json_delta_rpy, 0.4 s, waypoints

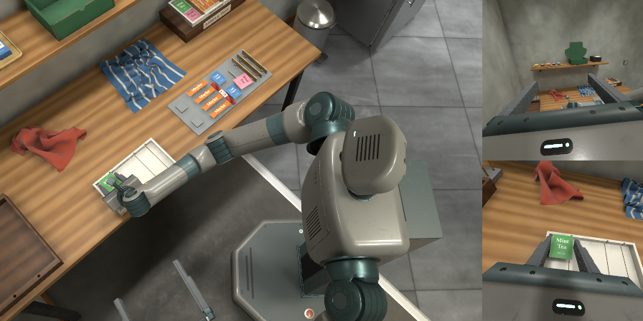R 753 -236 54, 50 -54 -68, -73 -68 0, 58. L 526 198 589, 51 -86 -7, -85 -52 12, 128. Base. Camera 409 314 1496, -9 -40 -91, -100 4 8

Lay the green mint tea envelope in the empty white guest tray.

{"right": {"position": {"x": -0.6, "y": -5.2, "z": -8.8}, "rotation": {"roll": 0.3, "pitch": 0.5, "yaw": 0.5}, "grip": 0.43}, "left": {"position": {"x": -0.1, "y": -0.1, "z": 0.1}, "rotation": {"roll": 0.1, "pitch": -0.1, "yaw": 0.0}}}
